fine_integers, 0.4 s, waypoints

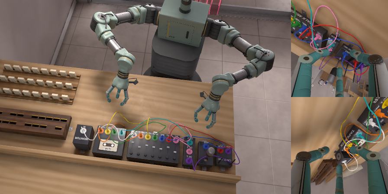R 632 -221 156, 53 -11 -84, 84 18 51, 61, tips 0 -38 147, 34 19 147, -33 19 146. L 610 268 146, 52 -7 -85, -79 35 -51, 61, tips 0 38 147, 33 -19 147, -33 -19 147. Base. Camera 1310 137 1511, -48 -13 -87, -29 96 1
63175,-22139,15630,17108,19821,3804,6137,0,-3843,14678,3391,1936,14693,-3341,1928,14629,60992,26795,14611,-15104,22209,-5113,6070,0,3841,14663,3320,-1918,14696,-3332,-1890,14669,0,0,0

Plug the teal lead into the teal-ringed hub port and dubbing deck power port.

53115,-30238,18110,12794,24499,1380,6054,0,-3843,14674,3365,1921,14671,-3381,1963,14636,52402,31263,18127,-12394,25060,-1595,6115,0,3861,14648,3377,-1933,14698,-3384,-1926,14675,-4,22,-1
